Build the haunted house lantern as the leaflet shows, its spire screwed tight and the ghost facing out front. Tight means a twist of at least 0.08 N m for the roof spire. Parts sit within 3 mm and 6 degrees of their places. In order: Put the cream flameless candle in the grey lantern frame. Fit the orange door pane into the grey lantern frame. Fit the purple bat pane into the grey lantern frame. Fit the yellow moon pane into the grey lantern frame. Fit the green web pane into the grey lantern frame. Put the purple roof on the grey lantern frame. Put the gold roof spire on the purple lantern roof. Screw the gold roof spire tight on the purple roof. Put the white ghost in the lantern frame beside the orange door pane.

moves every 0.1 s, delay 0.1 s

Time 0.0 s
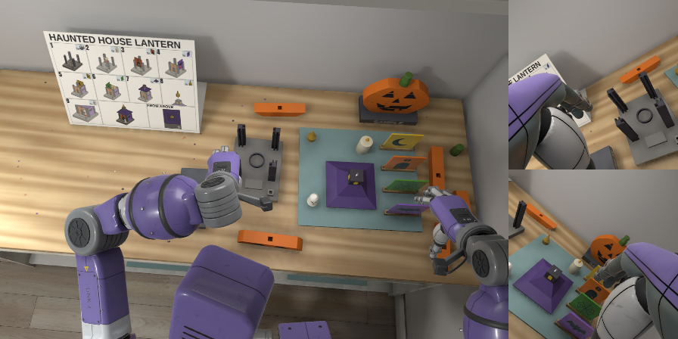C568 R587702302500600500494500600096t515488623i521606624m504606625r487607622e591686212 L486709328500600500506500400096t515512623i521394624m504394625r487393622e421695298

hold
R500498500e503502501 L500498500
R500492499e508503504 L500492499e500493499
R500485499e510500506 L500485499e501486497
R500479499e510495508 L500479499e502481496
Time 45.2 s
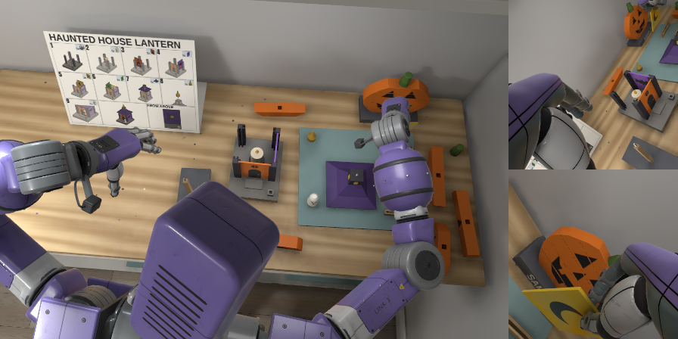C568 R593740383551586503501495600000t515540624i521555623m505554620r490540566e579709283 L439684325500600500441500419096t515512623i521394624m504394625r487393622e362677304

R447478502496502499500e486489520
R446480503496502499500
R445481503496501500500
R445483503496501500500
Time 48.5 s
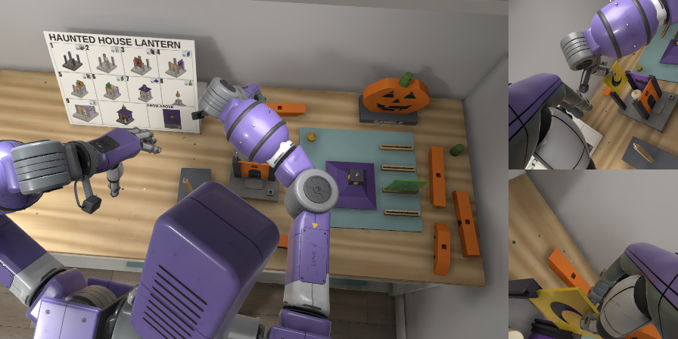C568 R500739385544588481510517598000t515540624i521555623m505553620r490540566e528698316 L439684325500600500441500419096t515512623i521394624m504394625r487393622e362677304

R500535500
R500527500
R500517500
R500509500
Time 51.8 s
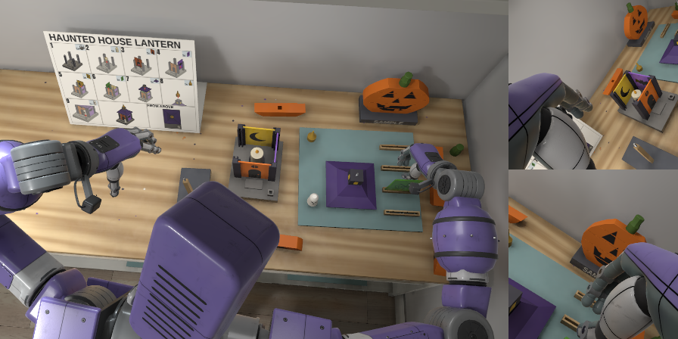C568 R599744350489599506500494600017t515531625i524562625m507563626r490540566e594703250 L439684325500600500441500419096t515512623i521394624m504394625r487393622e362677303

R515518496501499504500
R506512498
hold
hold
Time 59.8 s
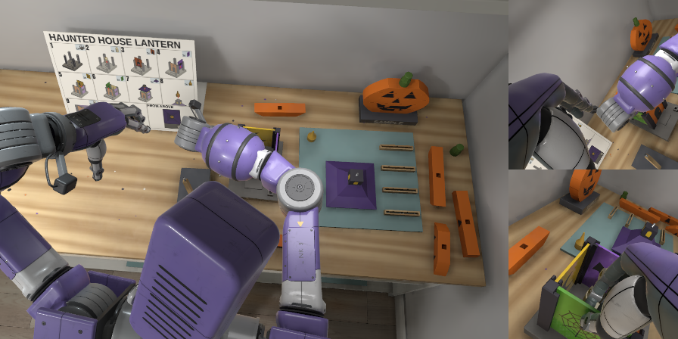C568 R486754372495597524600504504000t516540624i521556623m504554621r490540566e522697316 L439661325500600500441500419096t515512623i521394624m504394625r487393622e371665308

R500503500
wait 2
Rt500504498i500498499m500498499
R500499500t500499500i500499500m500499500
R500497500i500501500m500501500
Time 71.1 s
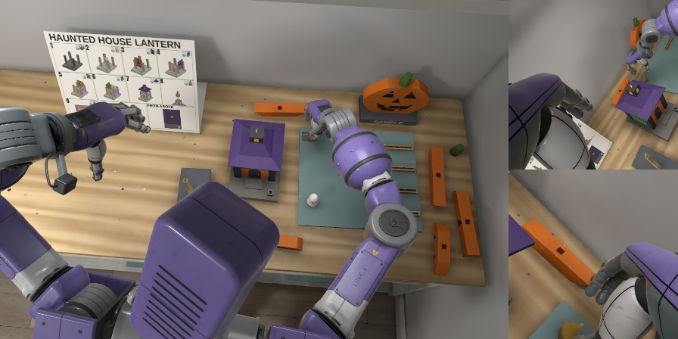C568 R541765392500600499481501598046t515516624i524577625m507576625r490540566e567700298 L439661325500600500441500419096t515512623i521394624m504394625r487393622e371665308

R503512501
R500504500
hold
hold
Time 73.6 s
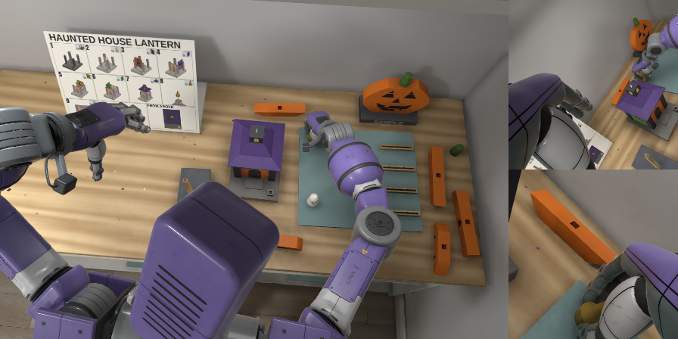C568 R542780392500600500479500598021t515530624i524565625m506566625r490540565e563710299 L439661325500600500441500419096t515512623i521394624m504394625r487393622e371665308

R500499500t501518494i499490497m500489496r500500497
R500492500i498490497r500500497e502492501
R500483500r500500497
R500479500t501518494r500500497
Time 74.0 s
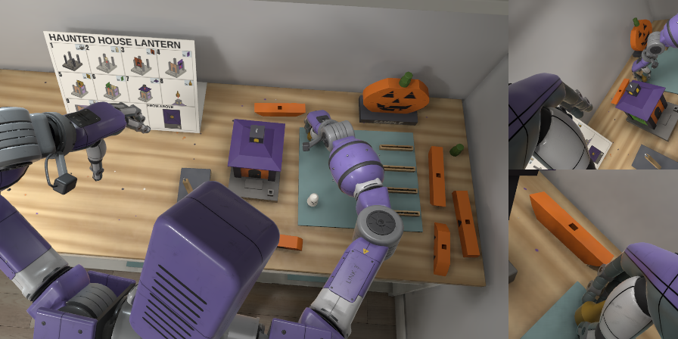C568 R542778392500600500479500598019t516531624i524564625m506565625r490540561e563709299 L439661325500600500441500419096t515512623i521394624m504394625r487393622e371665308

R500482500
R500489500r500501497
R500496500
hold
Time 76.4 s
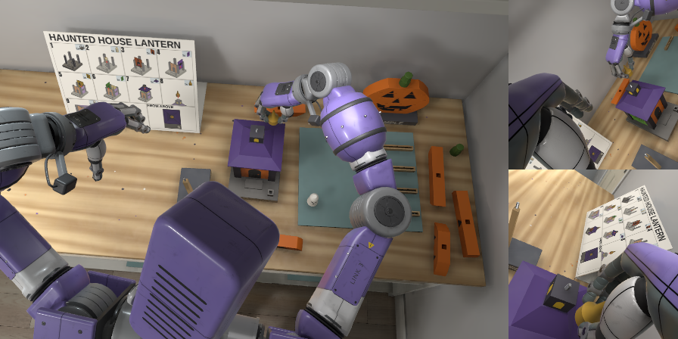C568 R508722375499600500404499528019t515531624i523564625m506565625r490543556e559688304 L439661325500600500441500419096t515512623i521394624m504394625r487393622e371665308

R477500489499487500500
R486506493499490500500
R494506497
R498503499500499501500
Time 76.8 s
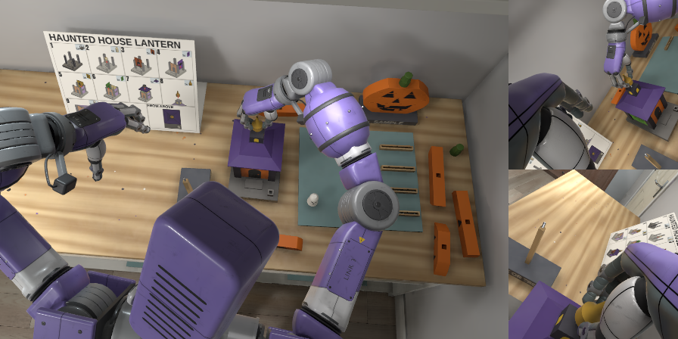C568 R500723371499600498400500510019t515531624i523564625m506565625r490543556e554688307 L439661325500600500441500419096t515512623i521394624m504394625r487393622e371665308

hold
hold
R501502500501500501500
R502505499
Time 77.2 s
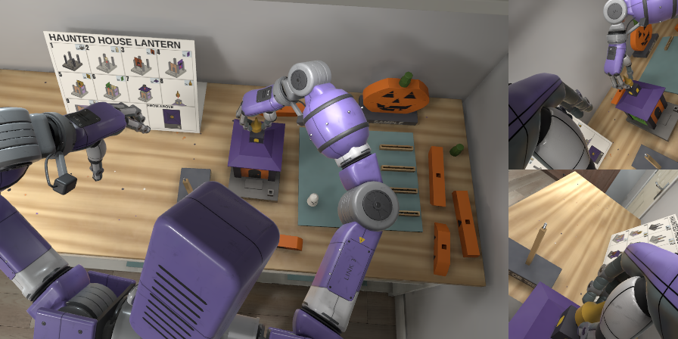C568 R499723371498600499400499510019t515531624i523564625m506565625r490543556e554689307 L439661325500600500441500419096t515512623i521394624m504394625r487393622e371665308

R502506499501501501500
R501506500
R500506500
R500506500
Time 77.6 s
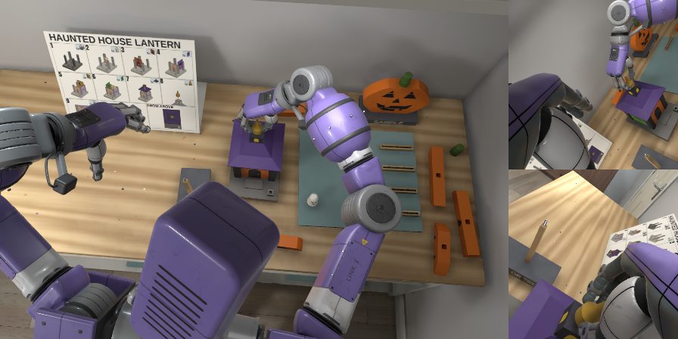C568 R500726371497600500401497511019t515531624i523564625m506565625r490543556e556690306 L439661325500600500441500419096t515512623i521394624m504394625r487393622e371665308

R500504500
hold
hold
R500501500500509500500t500516495i499492498
R500501500500521500500m500490496e519495488
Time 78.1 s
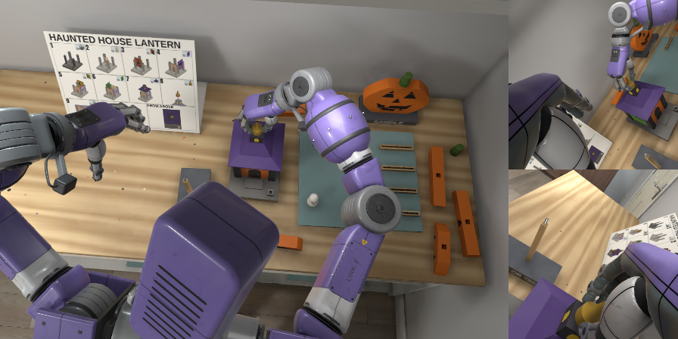C568 R500727371497600500401497511019t515531624i523564625m506565625r490543556e556691306 L439661325500600500441500419096t515512623i521394624m504394625r487393622e371665308

R500501500500534500500t501515496
R500501500500542500500i499493498m500491496
R500501499500545500500
R500501499500545500500
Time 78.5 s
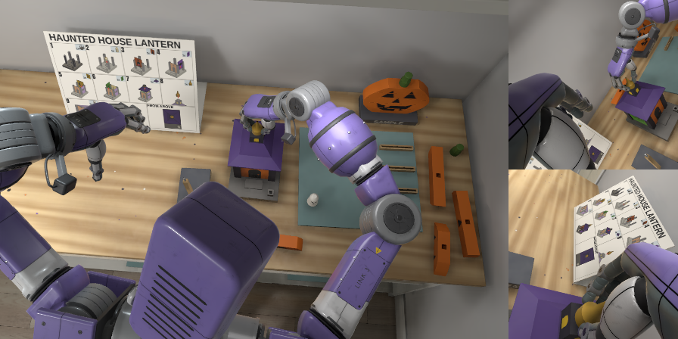C568 R500727371498600501415498553019t514530624i524564625m506565625r490543556e565688300 L439661325500600500441500419096t515512623i521394624m504394625r487393622e371665308

R500501499500545500500
R500501499500546500500e494490503
R499501499500549500500
R499501500500552500500
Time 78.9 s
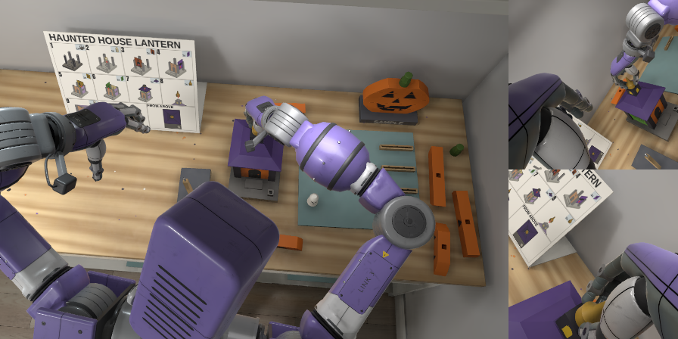C568 R500727371499600502467498594019t514531624i524564625m506566625r490543556e566681298 L439662325500600500441500419096t515512623i521394624m504394625r487393622e371665308

R499501500500553499500t502513496i498493498e465487521
R499501500500556499500e457486522
R500501501500555499500t503514496e451488522
R500501501500555499500
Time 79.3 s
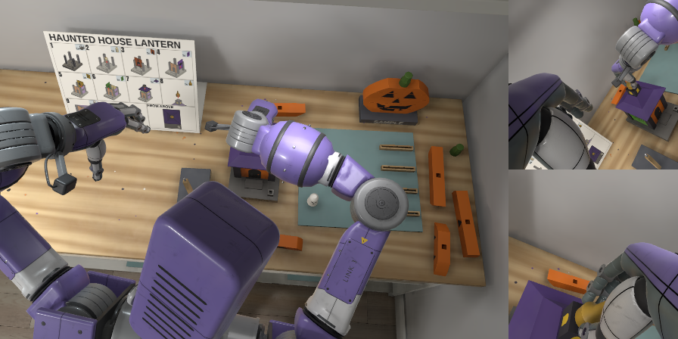C568 R499727371500600502544498590019t514530624i524564625m506566625r490543556e553676306 L439661325500600500441500419096t515512623i521394624m504394625r487393622e371664308

R499501500499554499500e445497517 Le500500500
R499501500499554499500e442491512
R499500501499553499500
R499500500499545499500
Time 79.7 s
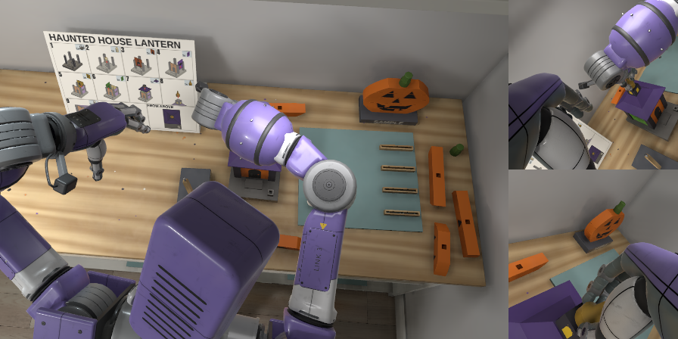C568 R499727371502600501595498531019t515530624i524564625m506565624r490543556e530673313 L439662325499600500441499419096t515512623i521394624m504394625r487393622e371665308

R500501500499531499500e465507504
R500500499500516499500
hold
R500500500500501500500
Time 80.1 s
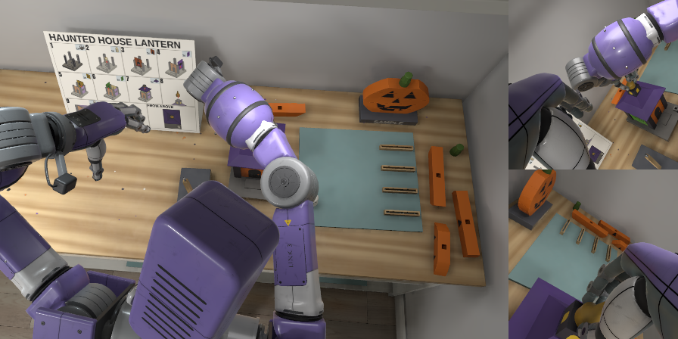C568 R499727371503600499598497482020t515530624i524564625m506565624r490543556e515676315 L439661325500600500441500419096t515512623i521394624m504394625r487393622e370664308

hold
hold
R500500500500499500500t501511497i499495499m500494498
R500500500500497500500t500504499i500498499m500498499
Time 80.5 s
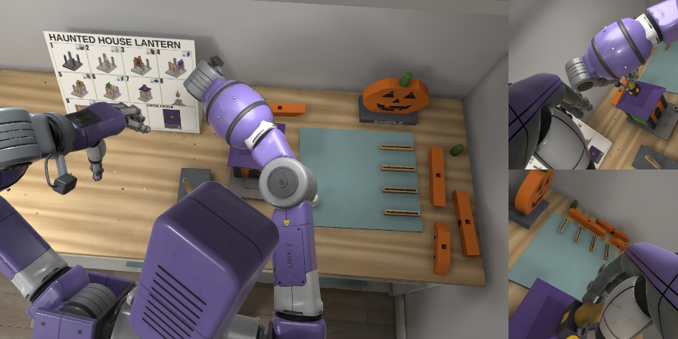C568 R499727371503600499598497481020t515530624i524564625m506565624r490543556e515676315 L439661325500600500441500419096t515512623i521394624m504394625r487393622e370664308

R500501500500493500500t500499500i500501500m500501500
R500501500500488500500t500499500i500501500m500501500
R500500500500473500500t500498500i500502500m500502500
R500500499500458500500t500498500i500502500m500502500
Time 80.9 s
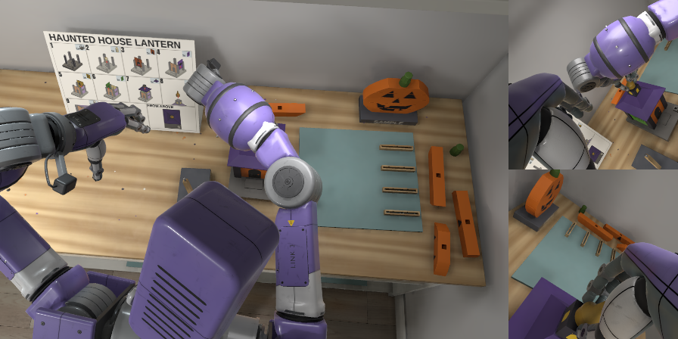C568 R499727371503600500600497491023t516528624i524566625m506567625r490543556e518675314 L439661325500600500441500419096t515512623i521394624m504394625r487393622e370664308

R501500499500452501500t500497500i500502500m500502500e545482489
R501500499499451501500m500501500
R501499499499450501500i500501500
R501499499499451501500t500499500i500501500r500498504
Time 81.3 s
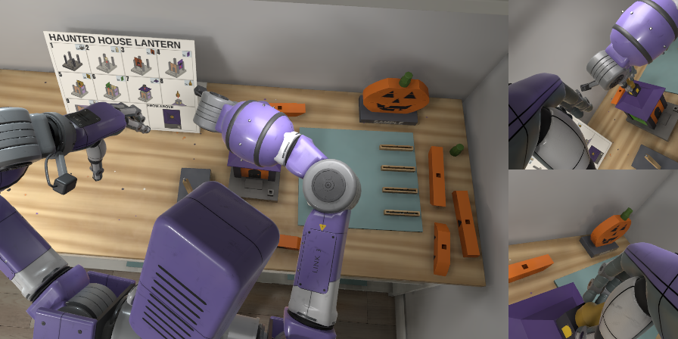C568 R499727371502600501583498555028t515526624i524568625m506569625r490543556e536669310 L439662325500600500441500419096t515512623i521394624m504394625r487393622e370665308

R501500500499451501500t500499500i500501500m500501500r500497506
R501500500500451501500i500501500r500497507
R501501500500451501500t500499500i500501500r500499506
R501500501499451501500e531513483
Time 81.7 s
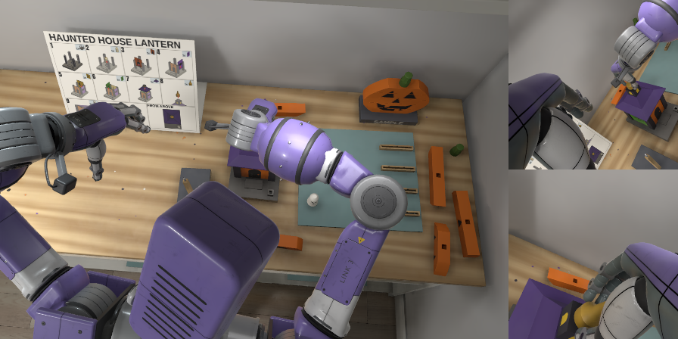C568 R499727371501600501524499597030t515525624i524569625m506570625r490540562e555671303 L439661325500600500441500419096t515512623i521394624m504394625r487393622e370664308

R501501501499452501500
R500500501499455501500
R501500502499455501500
R501500502499455501500
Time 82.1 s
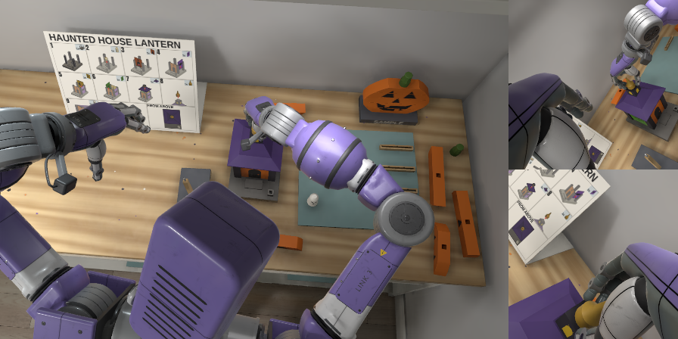C568 R500727371501600500456500590031t515524624i524570625m506570625r490540565e565677298 L439661325500600500441500419096t515512623i521394624m504394625r487393622e371665308

R500501501499454500500r500500501
R500501501500452500500
R499500501500455500500e473513520
R499500500500464500500
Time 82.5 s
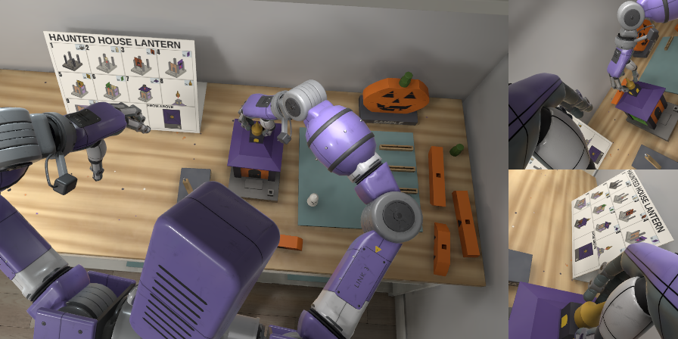C568 R500727371501600500409501541031t515524624i524570625m506570625r490540566e562687302 L439661325500600500441500419096t515512623i521394624m504394625r487393622e371664308

R499500499500478500500
R500501500500490500500
hold
hold
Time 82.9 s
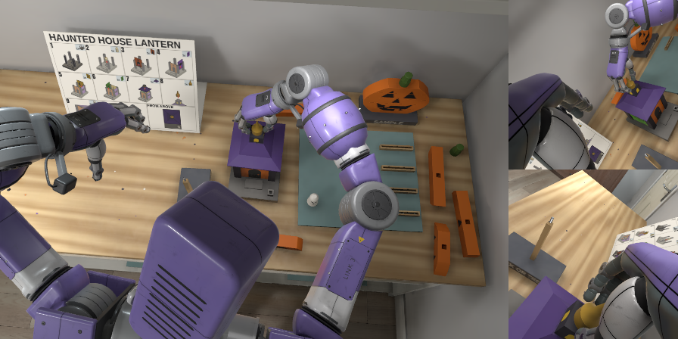C568 R499727371500600500400500505031t515524624i524570625m506570625r490540566e554689307 L439661325500600500441500419096t515512623i521394624m504394625r487393622e371664308

hold
Rt500504500i500496500m500496500
hold
Rt500504500i500496500m500496500
Rt500504500i500496500m500496500
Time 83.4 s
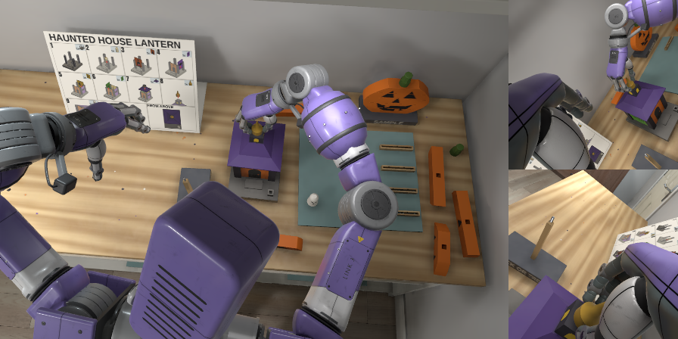C568 R500727371500600500400500505024t515527624i524566625m506566625r490540566e553689307 L439661325500600500441500419096t515512623i521394624m504394625r487393622e371665308

Rt500503499i500499500m500499500r500500499
Rt500509498i499497499m500497499r500500497
Rt501514496i499495498m500495498
Ri499494498r500500497
R500500500500506500500t501514496i499493498m499493497r500500497
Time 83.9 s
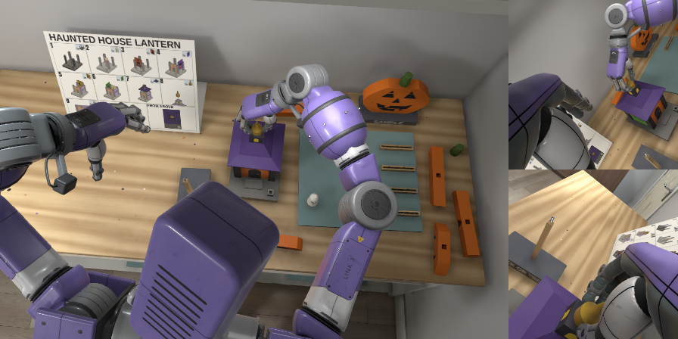C568 R500727371500600500400500505021t515529624i524565625m507565625r490540564e554689307 L439661325500600500441500419096t515512623i521394624m504394625r487393622e371665308

R500500500500516500500t501514496m499492497r500500497
R500500500500529500500t501515496r500500497e523492486
R501500500500541500500r500501497
R501500499500546500500i499493498r500501497
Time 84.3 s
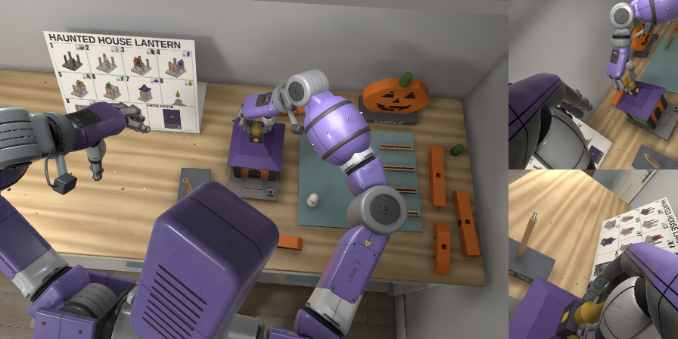C568 R500727371501600500404501529020t515529624i524564625m506564625r490540560e559687304 L439662325500600500441500419096t515512623i521394624m504394625r487393622e371665308

R500500499500545500500e514475485
R500500500500545501500r500501498
R500500500500545501500
R500500500500546500500e491488504
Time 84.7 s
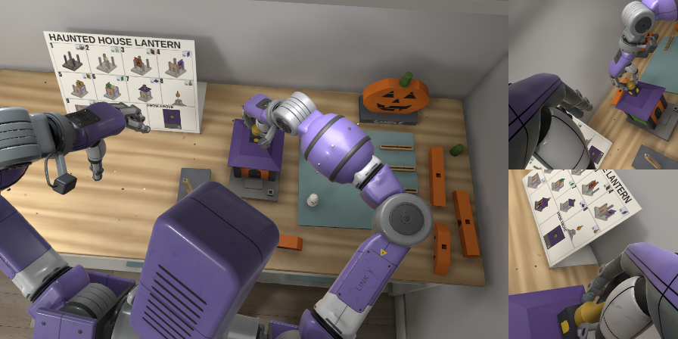C568 R500727371501600500442501582020t515530624i524564625m506565625r490541557e566678298 L439661325500600500441500419096t515512623i521394624m504394625r487393622e371664308

R499500500500549500500r500501499
R500500500500552500500
R500500500500554499500
R500500500500557499500e456490521
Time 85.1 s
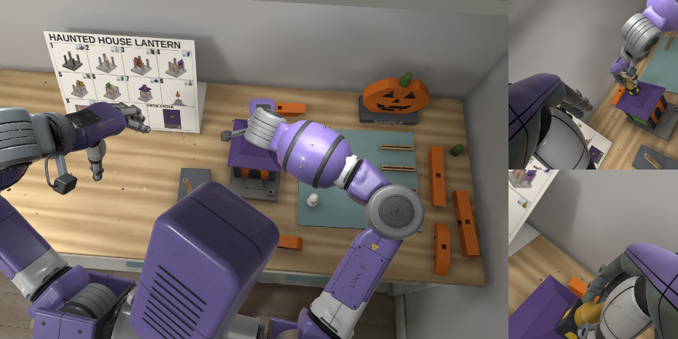C568 R500727371499600499509501600020t515530624i524564625m506565625r490543556e559673301 L439661325500600500441500419096t515512623i521394624m504394625r487393622e370664308

R500500500500557499500
R500500500499555499500e450497518
R500500500499556500500
R499500500500556500500
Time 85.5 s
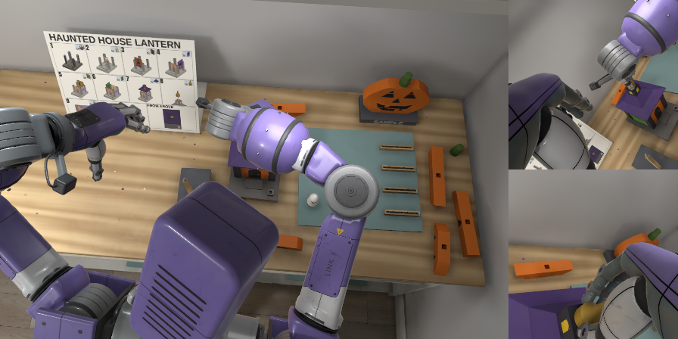C568 R500727371499600500579501561020t515530624i524564625m506565625r490543555e540670310 L439661325500600500441500419096t515512623i521394624m504394625r487393622e371665308

R499500499500550499500
R499500499499537499500
R499500499500524500500
R500500500500510500500e488501502
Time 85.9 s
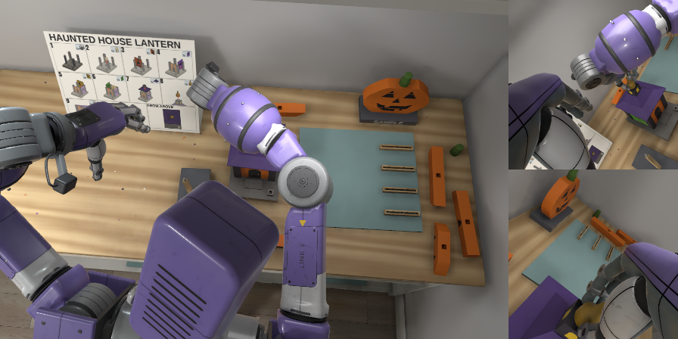C568 R499727371499600500600501493020t515530624i524564625m506565625r490543555e521676315 L439662326499600500441499419096t515512623i521394624m504394625r487393622e371664308

Rt503515495
hold
hold
R500500500500499500500t501508498i499496499m500496499
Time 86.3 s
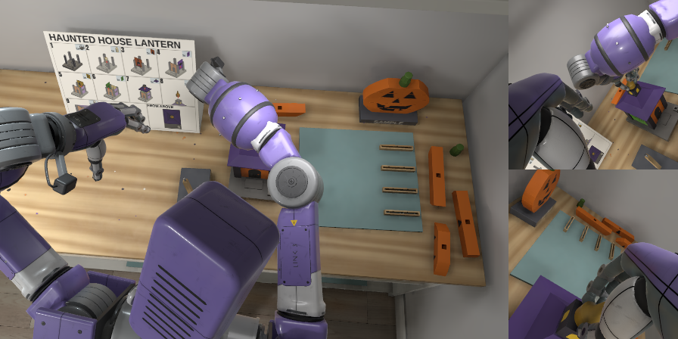C568 R499727371499600500599501484020t515530624i524564625m506565625r490543555e518677315 L439661325500600500441500419096t515512623i521394624m504394625r487393622e371664308

R500500500500498500500t499500500i500499500m500500501
R500500500500494500500t499499500i500501500m500501500
R500500500500487500500t500499500i500502500m500502500
R500500500500473500500t500498500i500502500m500502500e522482494
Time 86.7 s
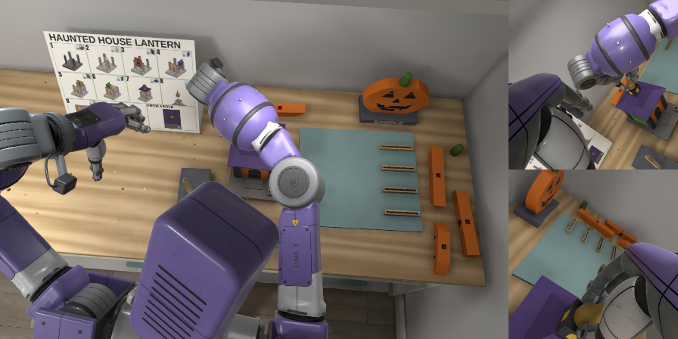C568 R499727371500600500599500489022t515528624i524565625m506566625r490543555e519676315 L439661325500600500441500419096t515512623i521394624m504394625r487393622e370664308

R500500500500459500500t500498500i500503500m500503500
R501499499500453500500t499498500i500502500e540481488
R501499499500451501500i500501500
R501500500500451501500t500498500i500501500r500498505
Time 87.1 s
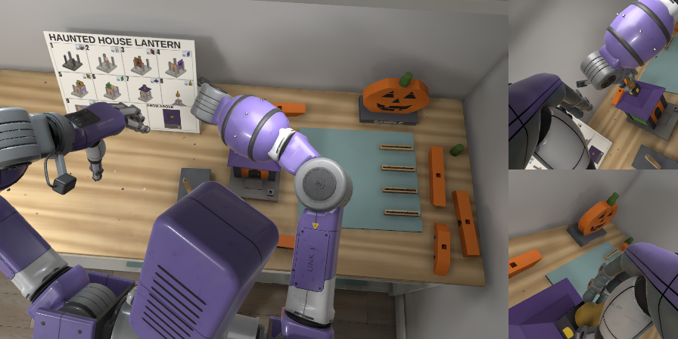C568 R499727371500600500591500541027t515526624i524568625m506569625r490543555e532669311 L439661325500600500441500419096t515512623i521394624m504394625r487393622e370665308

R500500500500452501500r500497506
R500500500500452500500i500501500m500501500r500498506
R500500500500452500500r500500505
R500500500499450501500i500501500r500500504e535511483
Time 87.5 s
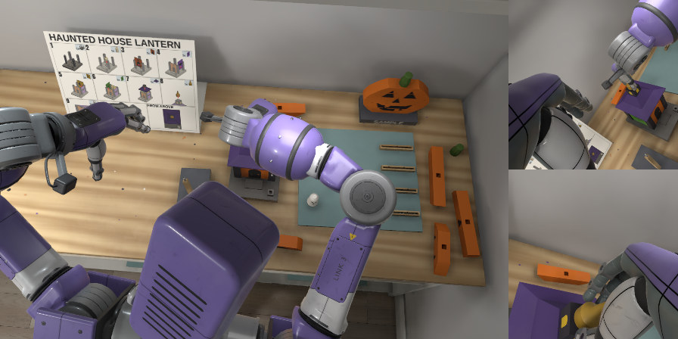C568 R499727371500600500541500591030t515524624i524569625m506569625r490540561e551669305 L439661325500600500441500419096t515512623i521394624m504394625r487393622e371665308

R501500500499451501500r500500503
R501499501500454501500
R501500502500456501500
R500501502500456501500
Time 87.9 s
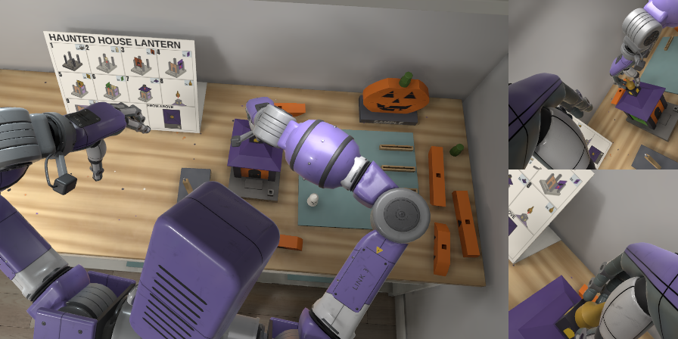C568 R499727371501600499470501595031t515524624i524570625m506570625r490540566e564674298 L439661325500600500441500419096t515512623i521394624m504394625r487393622e371665308

R501501501499456501500
R501500501499454501500
R500500501499452501500e480518517
R499501500500456501500
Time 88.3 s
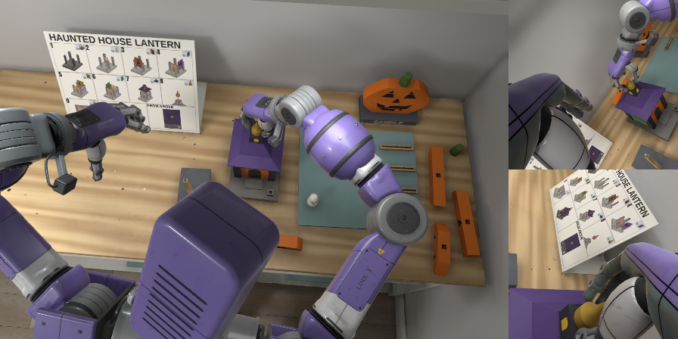C568 R500727371501600499418501557031t515524624i524570625m506570625r490540566e564684300 L439661325500600500441500419096t515512623i521394624m504394625r487393622e371665308

R499500500501464500500
R500500500500478500500
R500500500500490500500
hold
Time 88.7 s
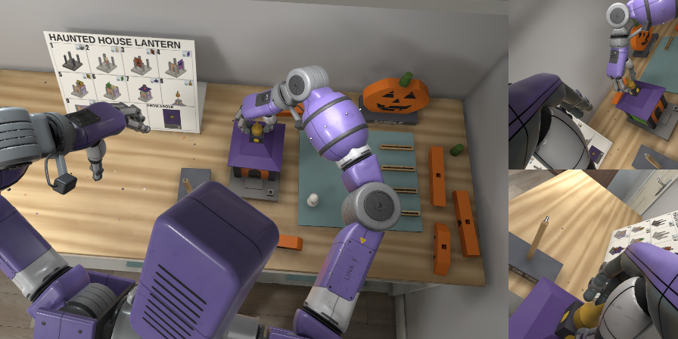C568 R499727371500600500400500508031t515524624i524570625m506570625r490540566e554688307 L439661325500600500441500419096t515512623i521394624m504394625r487393622e371665308

hold
hold
Rt500504500i500496500m501495500
hold
Rt500504500i500496500m500495500
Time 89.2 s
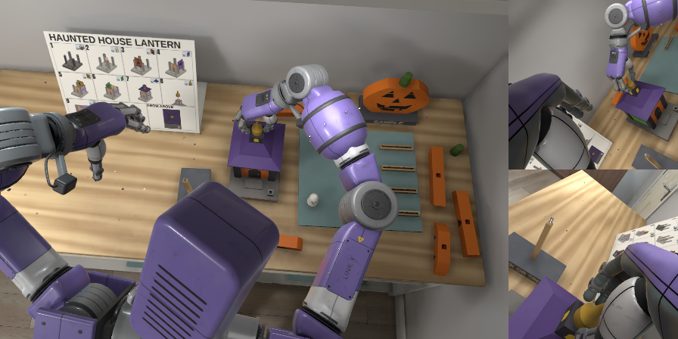C568 R499727371500600500400500506029t515525624i524569625m506569625r490540566e554689307 L439661325500600500441500419096t515512623i521394624m504394625r487393622e371665308

Rt500499500i500496500m500496500
Rt500504499i499499500m500498499
Rt501511497i499497499m500496498r500500498
Rt501517495i499495498m499494497r500500497
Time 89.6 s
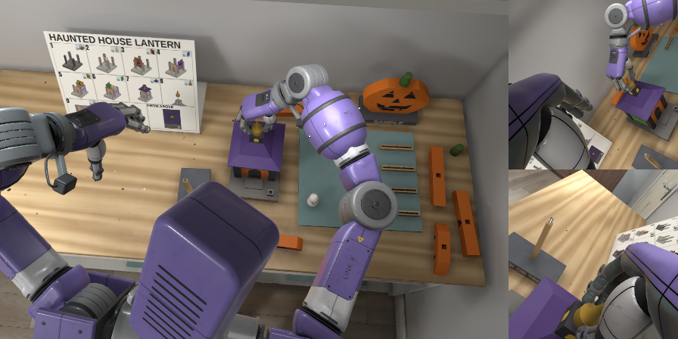C568 R499727371500600500400500506022t515527624i524564625m507564625r490540566e554688307 L439661325500600500441500419096t515512623i521394624m504394625r487393622e371665308

Rm499493497r500500497
R500500500500506500500t501512497r500500497
R500500500500515500500t501509498i499496499m500494498r500500497
R500500500500529499500r500500497e522490486
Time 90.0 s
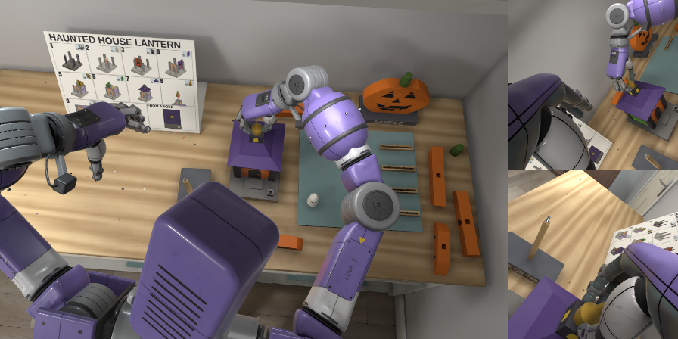C568 R499727371500600500401500512020t515529624i524564625m506564625r490540562e554689307 L439661325500600500441500419096t515512623i521394624m504394625r487393622e371665308

R500500500500541499500r500501497
R500500500500546500500t500511497r500501497
R500500500500546501500t501513497i500495499m500494498
R500500500500544501500t501514496m500493497r500501498e505475490
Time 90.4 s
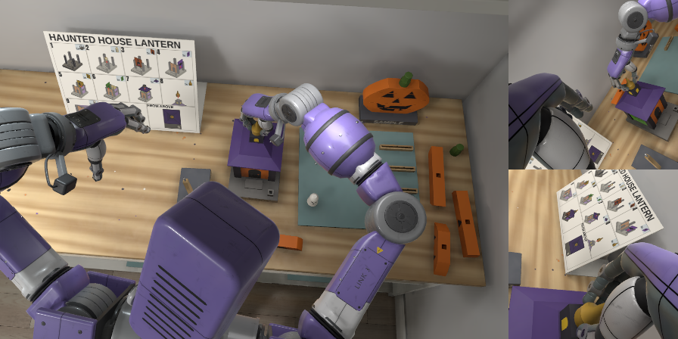C568 R499727371501600499425502566020t515529624i523564625m506564625r490541558e564683300 L439661325500600500441500419096t515512623i521394624m504394625r487393622e370664308

R500500500500544501500t501515496i499494498m500492497
R500500500500546500500r500501499e490486504
R500500500500548500500r500501499
R500500500500552500500
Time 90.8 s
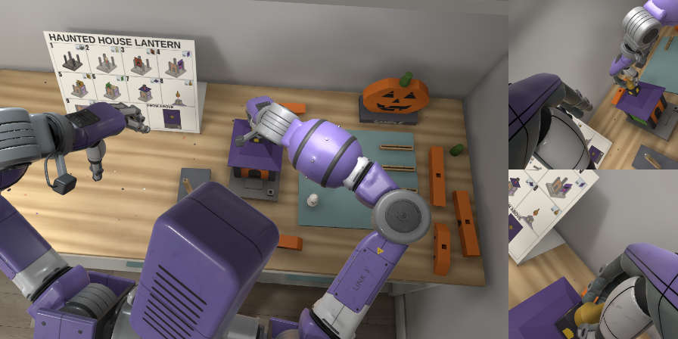C568 R499727371500600499482501598020t515529624i523564624m507564625r490542556e563674299 L439661325500600500441500419096t515512623i521394624m504394625r487393622e371665308

R500500500500555500500
R500500500500555500500e457491521
R500500500500555499500
R500500500499556499500e448497519
